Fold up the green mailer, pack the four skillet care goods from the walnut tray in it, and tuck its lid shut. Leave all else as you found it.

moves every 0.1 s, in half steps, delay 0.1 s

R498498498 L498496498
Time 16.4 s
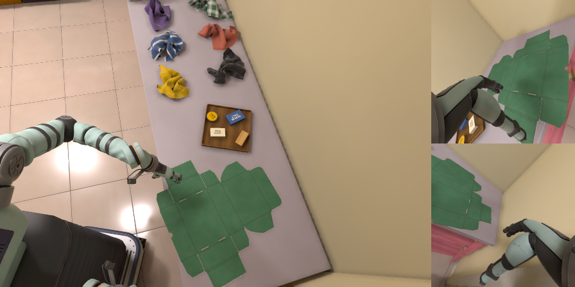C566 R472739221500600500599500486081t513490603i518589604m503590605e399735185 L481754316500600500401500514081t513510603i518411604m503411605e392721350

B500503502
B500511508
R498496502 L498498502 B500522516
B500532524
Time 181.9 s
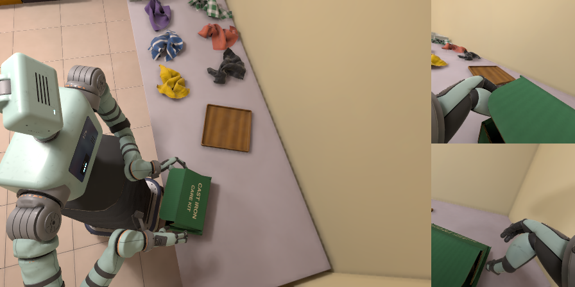C566 R494748269530588537594478474053t513506604i517572605m503572605e412734201 L499768328579550465459500409000t514467604i518457605m507456605e422773383

R501472603475458485500
R494480596484464484500e554552556
R487486581494472483500e498638616 Lm499509495
R485490569498478484500e455678676 L498498502500500500500
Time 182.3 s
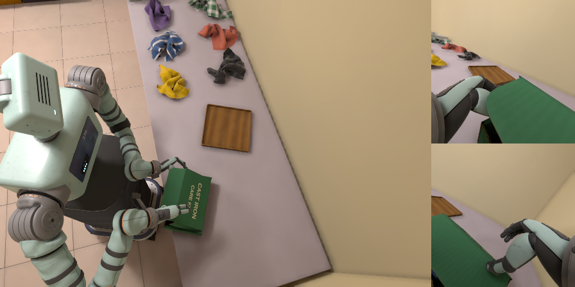C566 R494744289530590531594466506053t513507604i517572605m503572605e429739210 L499768328579550464459500409000t513466604i516456604m505456605e422773383

R484496559500482484500e451626658
R484502555501484486500e465556585
R491512545501488490500
R499524530501494494500
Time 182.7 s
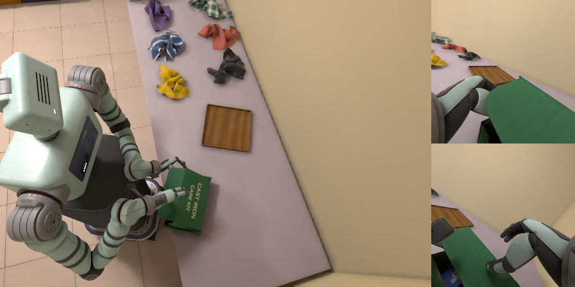C566 R491744302535586536588456518053t513507604i517572605m503572605e421765239 L499768329579550465459500409000t513466604i516456604m505456605e422773383

R500522516500496496500
R499510506
R500502502
hold
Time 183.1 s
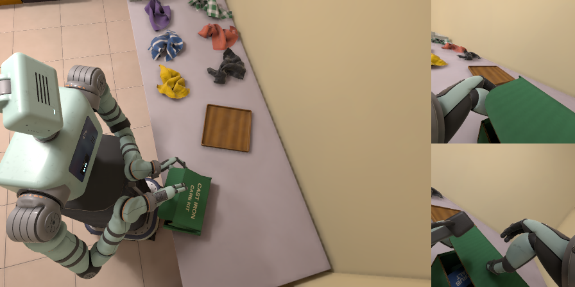C566 R491747305536586537587454521052t513507604i517572605m503572605e418767240 L499768328579549464459500409000t513466604i516456604m505456605e422773383

Lt500472485i500517491
Lt499486494i500508496m499504498
Lt500501500i499500500m500499500
Rt501499500 Li500499500
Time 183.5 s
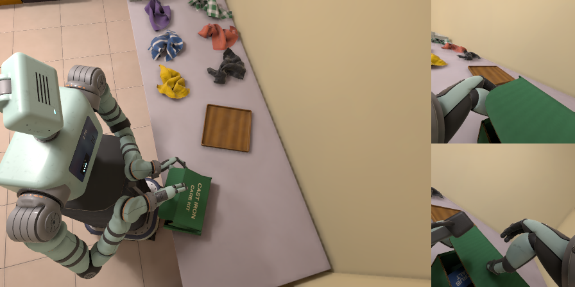C566 R492747305536586537587455521052t512507604i517572605m503572605e418767240 L499768329579549464459500409000t513467604i516456605m505456605e422773383

Lt500501500i500499500m501498500
Lt500501500i500498500m501498500
Rt501498500 Lt500503500i500497500m501497500
Lt500509500i500489500m500491500
Lt500517499i501485500m500486500
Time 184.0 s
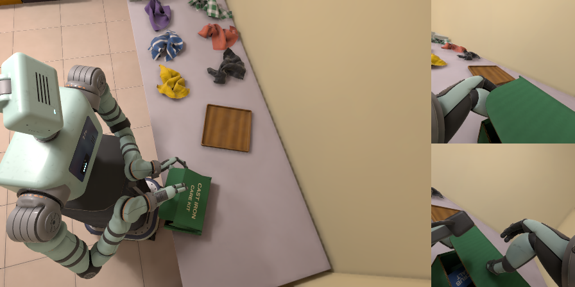C566 R492747305536586537587454521052t513507604i517572605m503572605e418767240 L499768328579550464459500409005t512470604i516452605m506452606e422773383

Lt501523499i501482501m499487500
Lt501527498i501481501m499483500
Rt500498501 Lt501529496i500481500m499482499
Lt502529495i500483500m498480500
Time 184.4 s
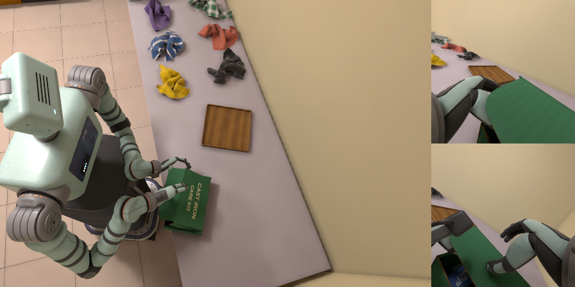C566 R492747305536586537587455521053t513506604i517572605m503572605e418767240 L499768329579550464459500409052t513497604i517430606m505433606e422773383

Lt501521495
Lt502511497m499493500
Lt501503499
Lt501497501
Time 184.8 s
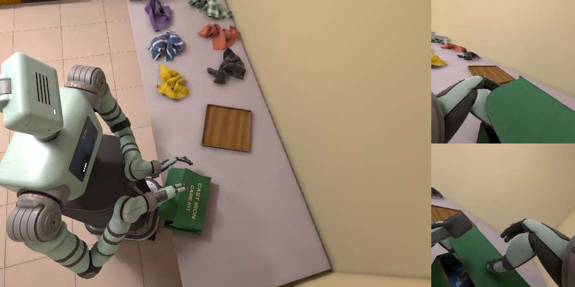C566 R492747305536586537587455521052t513507605i517572605m503572605e418767240 L499768328579549464459500409081t514520600i517416606m503417606e422773384

Rt500498499 Lt500495502
Lt500492503
Lt500491503
Lt500491502
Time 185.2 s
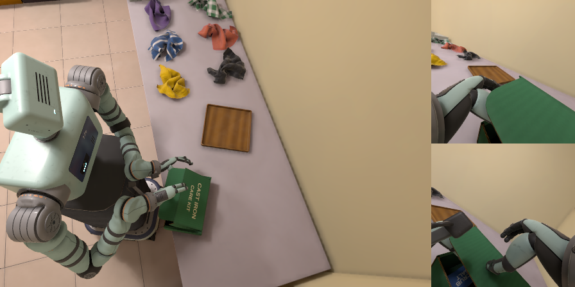C566 R492747305536586537587455521052t513507604i517572605m503572605e418767240 L499768328579549464459500409081t513514602i517416606m503417606e422773383

Lt500492501
Rt500497500 Lt500494500
Lt500497499
Lt500502498
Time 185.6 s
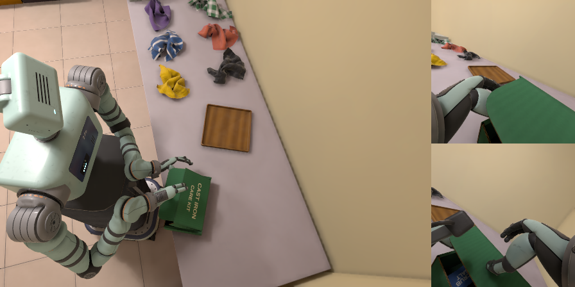C566 R492747305536586537587454521052t513507604i517572605m503572605e418767240 L499768328579550464459500409076t513505603i517416606m503417606e422773383

Lt500505498
hold
Lt502503499
Lt501502499
hold
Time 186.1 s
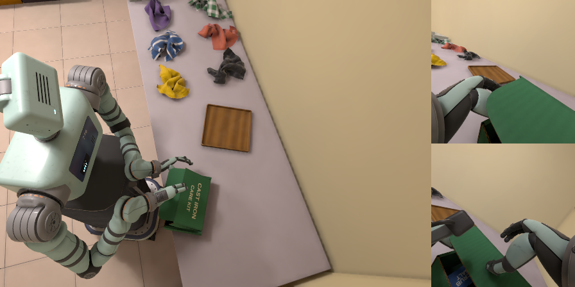C566 R492747305536586537587455521053t513507604i517572605m503572605e418767240 L499768329579550464459500409080t514509601i517416606m503417606e422773383

Rt499497500
Lt501500500
hold
Lt501501500
Lt503501500
Lt504501500
Rt499498501
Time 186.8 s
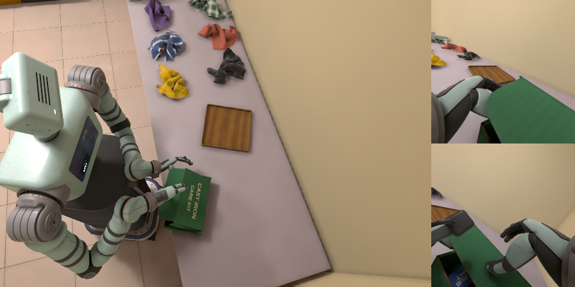C566 R492747305536586537587455520053t513506604i517572605m503572605e418767240 L499768329579550464459500409081t515510601i517416606m503417606e422773383

Lt501501500
hold
Rt499498500 Lt499500500
Lt499499500
Lt498499500
Rt499498499 Lt499500500
hold
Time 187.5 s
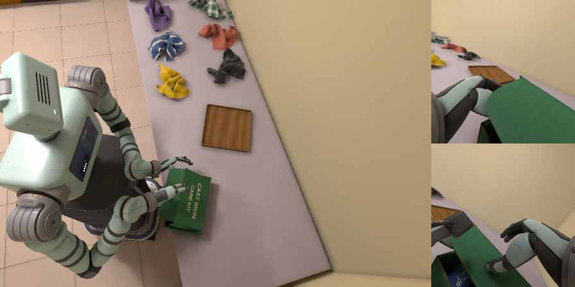C566 R492747305536586537587455521053t513507605i517572605m503572605e418767240 L499768329579550464459500409081t515510601i517416606m503417606e422773383

Lt501501499
Lt500501499
Lt501501500
R498498502 Lt501500500
Rt500498500 Lt501499500
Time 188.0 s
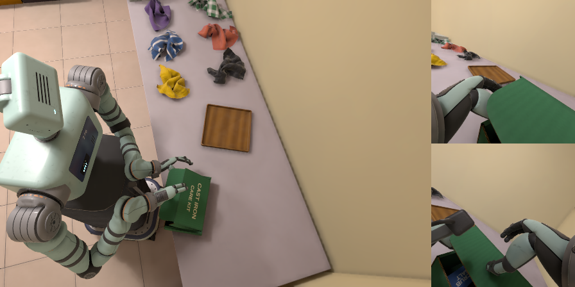C566 R492748305536586537587455520053t512506604i517572605m503572605e418767240 L499768328579550464459500409081t515511600i517416606m503417606e422773383

Lt502500500
Lt501499500
Lt500499500
Rt501499500 L498496502t500499500
L496496502t500500499
L496496502t499501500
L496496502t499499502
L496496504t498497504
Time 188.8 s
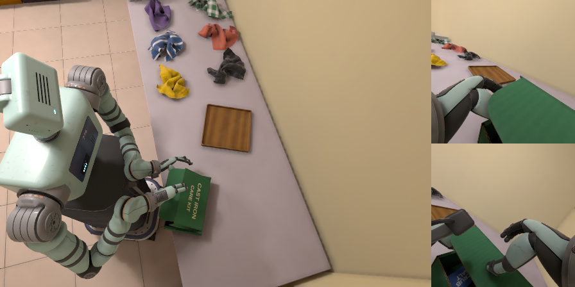C566 R492748305536586537587455520053t513506604i517572605m503572605e418767240 L499768329579550464459500409081t516510600i517416606m503417606e422773383

L485488508t496496503
L470476517500502500500t498498500
L471476525504510504500t500499498
Rt501500500 L483486530505520507500t500500499
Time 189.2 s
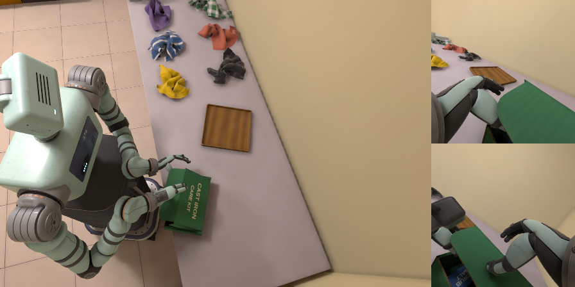C566 R492748305536586537587455520053t513506604i517572605m503572605e418767240 L495765330579550464458500409076t513505604i517416606m503417606e419773385

L498496538509534509500t500500501
L511500547513548513500e519484605
L523502551516558516500e535466624
L531504546519564514500e562440639
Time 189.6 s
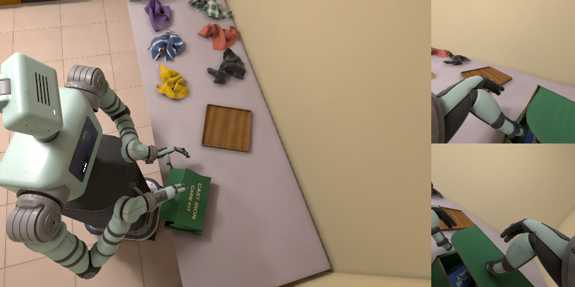C566 R492748305536586537587454520053t513506604i517572605m503572605e418767240 L494765338563559449436502423076t513505604i517416606m503417606e421772402

Rt499500500 L541502534521566510500e584410640
L548502525523568506500e594388622
R498498498498504500500t499501500 L557500512524568503500e597378593
R498498498498508500500 L566500501522568500500
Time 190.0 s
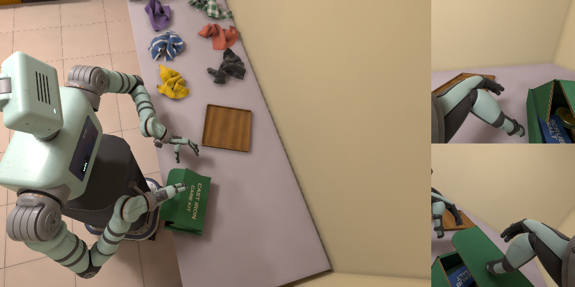C566 R492747305536586537587454520053t513506604i517572605m503572605e417767240 L502767345528572437407505464076t513505605i517417606m503417606e438754431

R496496498496510500500 L571498495522568498500
R496496498494512499500 L573498492523568496500
R494498499492514499500 L573498490523566496500
R494498499492516499500 L571498489523566494500
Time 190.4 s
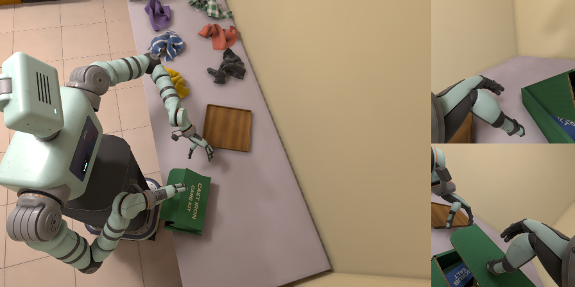C566 R492747305539587531588455515053t513507604i517572605m503572605e417768244 L516768345497583444402508517076t513505605i517417606m503417606e459728438

R496496498492516499500 L570498487523564492500
R496496498492516499500 L569498479523564492500
R494498497492516499500t500499500e505504527 L552500463521568490500
R494498497492518501500e515500514 L533502449515566490500
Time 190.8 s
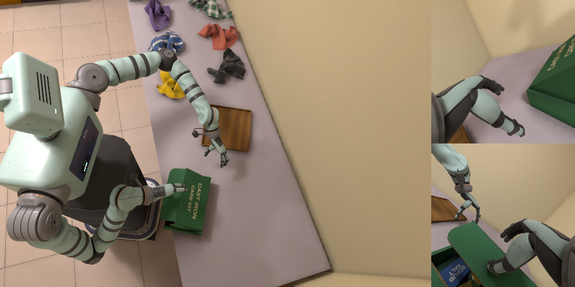C566 R491747304543588521589455507052t512507604i517572605m503572605e417770252 L531768343478591466422505563076t513505605i517417606m503417606e476713426

R496498498492518501500e521496508 L516502439513560487500
R496498500492518499500e523494506 L501504430510554485500
R494498499492516499500 L490506419508552483500
R496496500492516499500 L482508406506556481500
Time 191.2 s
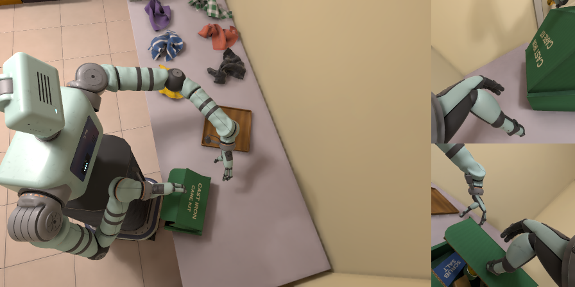C566 R491748304544589509590456497053t513507604i517572605m503572605e421770255 L536770330475596486460503592076t513505605i517417606m503417606e485717405

R496498500492516499500e507502527 L476510403506554481500
R496498500492514499500 L479508411506548483500
R496498500494512499500 L481510434503538486500
R498498500494510499500 L478516461501522492500
